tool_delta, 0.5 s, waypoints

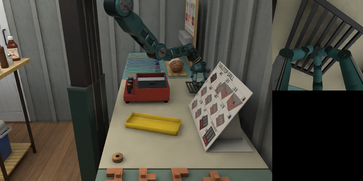R 375 581 1440, 0 100 1, -100 0 5, 8, tips 0 -19 153, 7 4 148, -7 4 148. Base. Camera 627, -1 39 92, 100 3 0

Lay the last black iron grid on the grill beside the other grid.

R500500482500500500492t500517492i491495494m509495494 B500500500
